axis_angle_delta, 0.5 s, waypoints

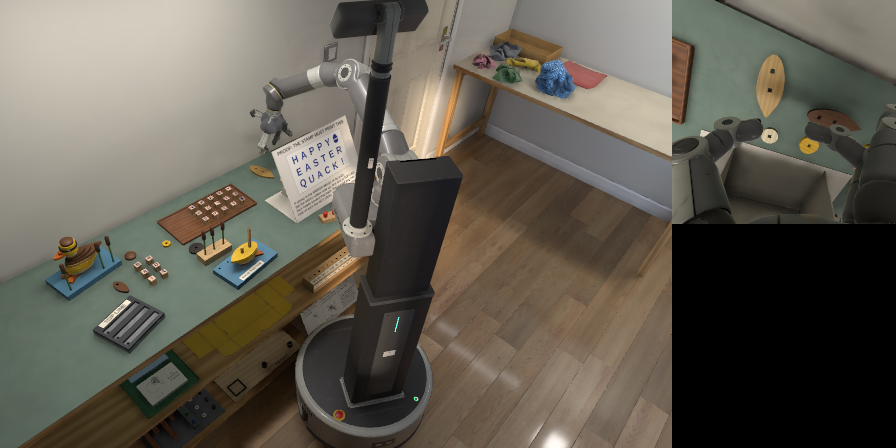R 715 291 948, 8 7 -99, 78 -63 2, 48, tips 0 -36 158, 30 121 160, 0 35 160, -30 125 157. Base. Camera -1124 596 2202, 70 -24 -67, -26 -96 8

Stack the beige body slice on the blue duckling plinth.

position: 2.7 2.9 -6.9; rotation: 0.03 -0.12 -0.99 7.2; gripper: 4.8; thumb: 0.0 0.0 0.0; index: 0.0 0.4 -0.4; middle: 0.0 0.0 0.0; ring: 0.0 0.0 0.0
base: 0.0 0.0 0.0
